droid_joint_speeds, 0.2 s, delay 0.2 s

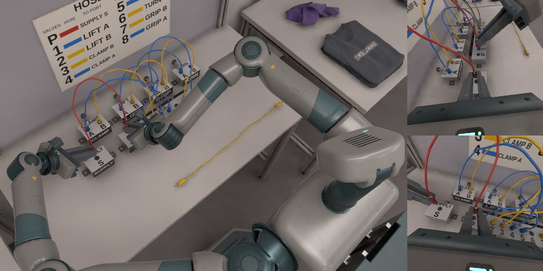R joints 98 -3 -111 96 -134 74 105, 688 154 961, 73 10 -68, 14 -99 0, 13. L joints 80 56 -86 77 -49 64 -73, 695 303 954, 12 -73 -67, -99 -17 1, 13. Torso joints 700. Base. Camera 91 460 2038, 33 -39 -86, -66 -74 9

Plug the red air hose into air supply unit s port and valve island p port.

[-0.01, 0.00, -0.01, -0.01, -0.01, -0.01, 0.00, 1.00, -0.01, 0.00, 0.00, 0.00, 0.00, -0.01, -0.01, 1.00, 0.000, 0.000, 0.000, 0.00]
